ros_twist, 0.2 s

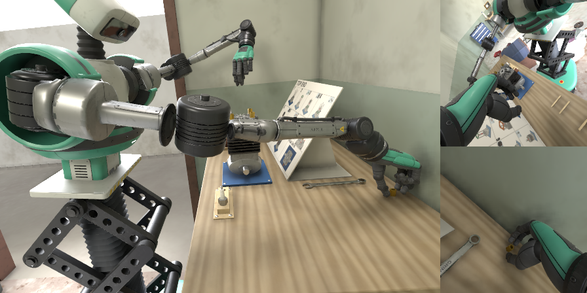R 772 -113 18, 16 3 -99, 98 14 16, 23, tips 14 28 124, 24 66 125, 6 67 125, -10 40 66, -21 39 60. L 441 345 283, 0 0 -100, 34 94 0, 20, tips 15 -30 124, 24 -65 126, 7 -64 125, -10 -40 66, -21 -39 59. Base. Camera 374 -680 347, -4 95 -30, 100 1 -9

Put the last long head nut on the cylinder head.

right_twist: {linear: {x: -0.002, y: 0.003, z: 0.002}, angular: {x: 0.00, y: 0.00, z: 0.00}}
right_gripper: {position: 0.024}
right_thumb: {thumb_x: 0.000, thumb_y: 0.000, thumb_z: 0.000}
right_index: {index_x: 0.000, index_y: 0.000, index_z: 0.000}
right_middle: {middle_x: 0.000, middle_y: 0.000, middle_z: 0.000}
right_ring: {ring_x: 0.000, ring_y: 0.000, ring_z: 0.000}
right_little: {little_x: 0.000, little_y: 0.000, little_z: 0.000}
left_twist: {linear: {x: 0.000, y: 0.000, z: 0.000}, angular: {x: 0.00, y: 0.00, z: 0.00}}
left_gripper: {position: 0.020}
left_thumb: {thumb_x: 0.000, thumb_y: 0.000, thumb_z: 0.000}
left_index: {index_x: 0.000, index_y: 0.000, index_z: 0.000}
left_middle: {middle_x: 0.000, middle_y: 0.000, middle_z: 0.000}
left_ring: {ring_x: 0.000, ring_y: 0.000, ring_z: 0.000}
left_little: {little_x: 0.000, little_y: 0.000, little_z: 0.000}
cmd_vel: {linear: {x: 0.000, y: 0.000}, angular: {z: 0.00}}
